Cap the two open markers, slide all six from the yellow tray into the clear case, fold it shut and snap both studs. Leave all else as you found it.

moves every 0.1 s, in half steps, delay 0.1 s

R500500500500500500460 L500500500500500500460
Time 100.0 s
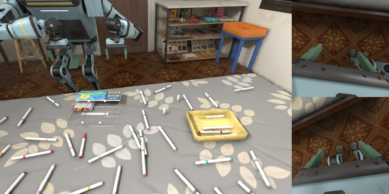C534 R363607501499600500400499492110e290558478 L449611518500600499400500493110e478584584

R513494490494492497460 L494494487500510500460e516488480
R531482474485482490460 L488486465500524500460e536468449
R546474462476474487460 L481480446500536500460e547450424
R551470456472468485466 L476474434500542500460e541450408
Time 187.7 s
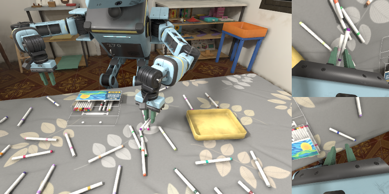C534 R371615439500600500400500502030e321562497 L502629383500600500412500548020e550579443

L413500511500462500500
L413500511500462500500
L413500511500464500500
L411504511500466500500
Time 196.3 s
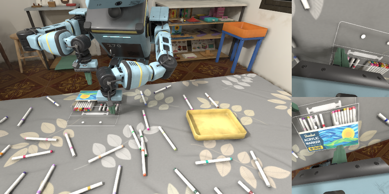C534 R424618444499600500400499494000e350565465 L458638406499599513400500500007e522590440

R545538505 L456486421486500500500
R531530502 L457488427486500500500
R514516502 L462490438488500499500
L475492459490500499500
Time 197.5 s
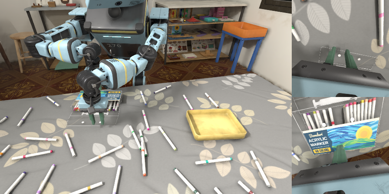C534 R433628444500600500400500494000e358571461 L446636384500600500400500499030e498579440

R500526498e502512502 L498532502498500500500
R500520500e502512502 L500526500
R500518500e504506500 L500520498
R500512500e502504500 L500510500
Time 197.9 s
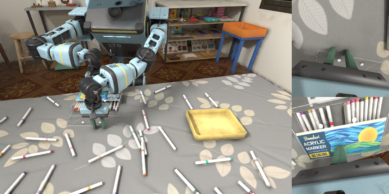C534 R433634444500600500400500494000e359574461 L446643384500600500400500499029e497583442

hold
hold
hold
R500514500 L500508504
R500516500 L499508508
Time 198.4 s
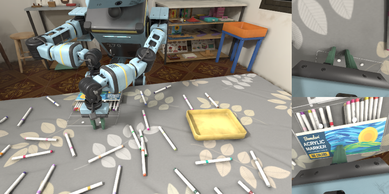C534 R433634444500600500400500494000e359574461 L446643384500600499400500499030e497583442

R500518500 L499508512
L499508512
L501508508500500504500
L501506508503500510500
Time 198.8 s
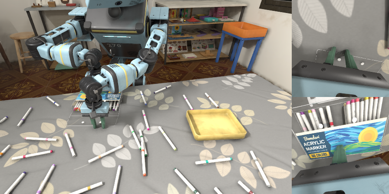C534 R433634444500600500400500494000e359574461 L446643385500600498400500499030e499584441

L501504506503500512500
L499504506503500512500e526506497
L501504506503500510500
L501504506503500510500
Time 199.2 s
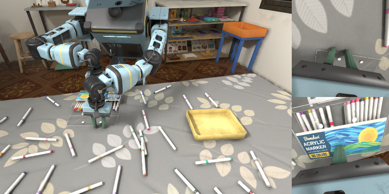C534 R433634444500600500400500494000e359574461 L446642385491600498400491500030e504585441

L501498506
L501490506
L499482508
L499478510
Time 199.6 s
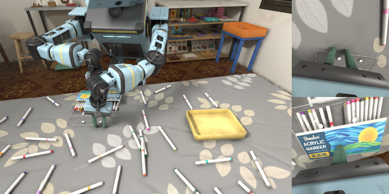C534 R433634444500600500400500493000e359574461 L446640385488599498401488500030e507586440

L499474512
L498470516
L495472523503500496500
L491480529503500490540
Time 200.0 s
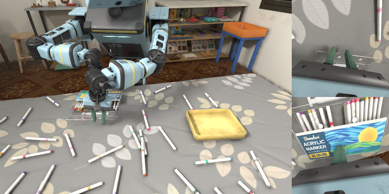C534 R434634444500600500400500493000e359574461 L446634388488599498401488500030e510584439

L482488532502500484540
L472494536502500484537
L466494534501500490500
L464494533
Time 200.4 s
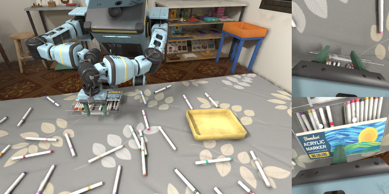C534 R434634444500600500400500493000e359574461 L442631395499600500400499499073e505582440

L461494529
L465496526e478492501
L480498517
hold
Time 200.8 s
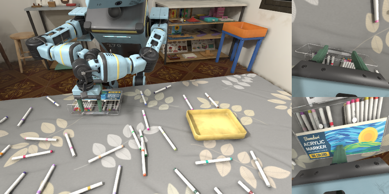C534 R434634444500600500400500493000e359574461 L434630401499600499400499499075e500582440

hold
L500502498
R500512500
R498484500
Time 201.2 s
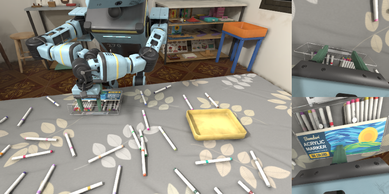C534 R434634444500600500400500493000e359574461 L434630401499600500400499499075e500582440

R494450501498502500500 L500500502
R476420503492504501500 L499498510500500498500
R453414510488508501500e452446520 L500498518
R431420512482510500500e434446536 L499500522
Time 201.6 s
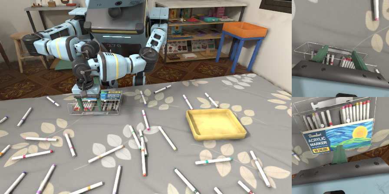C534 R430622445500600496400499496000e356569462 L434630403500600500400500499075e500582440

R421426514480512500500 L501502524502500500500
R417430514478512501500 L499502528
R417430514478512503500 L500500530
R415428516478514503500 L500500534
